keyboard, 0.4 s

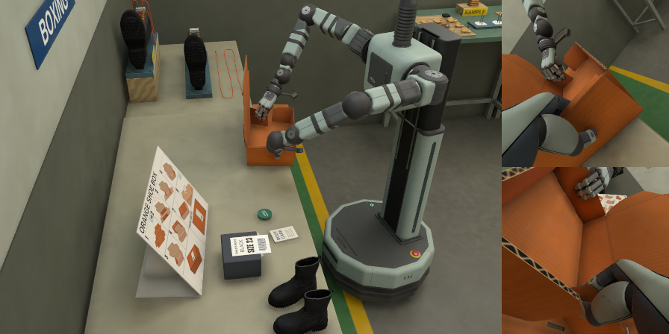R 35 1066 1839, -33 94 -4, -42 -19 -89, 0, tips 13 31 104, 18 40 105, 4 42 104, -10 43 101. L 83 1065 1537, 0 99 16, 6 16 -99, 4, tips 13 -39 102, 17 -55 105, 3 -56 105, -10 -59 101. Base. Camera 1890, -1 58 81, 100 1 0

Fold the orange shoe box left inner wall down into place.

R> middle 0 -2 0 L> d18 f1 w6 k7 x4
